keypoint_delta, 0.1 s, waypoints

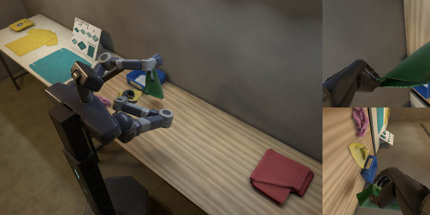R -268 1296 1432, 65 60 46, -56 -3 83, 31, tips 15 23 124, 21 70 125, 4 70 125, -13 71 122, -27 73 109. L -121 1098 1576, -40 49 77, -91 -9 -41, 0, tips 14 -42 125, 20 -52 126, 4 -52 125, -12 -47 122, -28 -49 109. Base. Camera 2305, -4 69 72, 100 6 0

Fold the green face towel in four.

R476498512511474517506477514t500500500i500501500m500500500r500500500l500500500 L503499506495501497503502500t505467483i499519491m501510495r500500500l500499500 B501501500
